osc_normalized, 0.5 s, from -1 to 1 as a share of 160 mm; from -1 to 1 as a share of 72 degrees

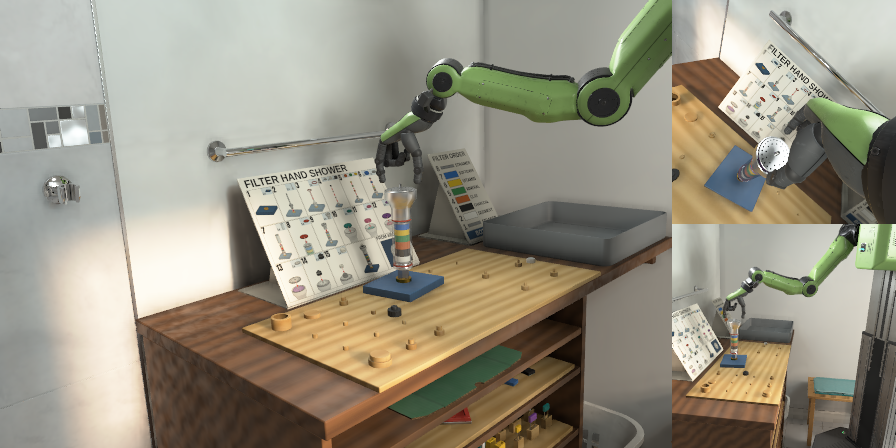R 638 -301 255, 0 0 -100, 92 -39 0, 46, tips 15 5 124, 15 88 126, 6 44 74, -10 40 66. Base. Camera 471 937 427, 24 -95 -21, -97 -23 -6

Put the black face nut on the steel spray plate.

[0.001, -0.002, 0.137, -0.001, 0.000, -0.008, 0.32, 0.000, 0.067, 0.000, 0.000, -0.064, 0.000, 0.000, 0.000, 0.000, 0.000, 0.000, 0.000, 0.000, 0.000, 0.000]
